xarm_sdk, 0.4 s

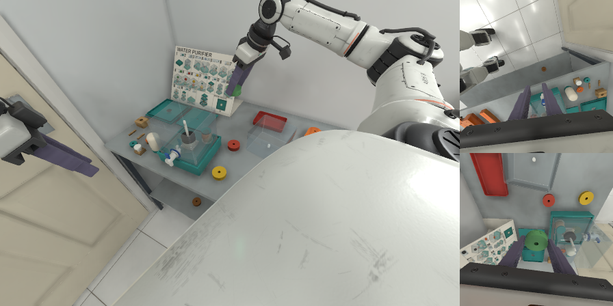R 498 -513 269, 42 5 -91, -13 99 0, 57. L 525 -13 260, 0 -26 -97, 100 3 0, 30. Base. Head -49 49. Camera 122 -59 570, 44 -50 -75, -75 -66 0
right.set_servo_cartesian([497.7, -513.0, 269.1, -179.9, 25.1, -172.5])
right.set_gripper_position(379)
left.set_servo_cartesian([525.5, -12.9, 260.4, -179.7, 15.0, 91.9])
left.set_gripper_position(199)
base.move(0.0, 0.0, 0.0)
head.move(-48.7, 48.6)

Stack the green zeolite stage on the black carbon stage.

right.set_servo_cartesian([547.4, -420.4, 261.2, -180.0, 25.4, -161.6])
right.set_gripper_position(340)
left.set_servo_cartesian([525.5, -12.9, 260.4, -179.7, 15.1, 91.9])
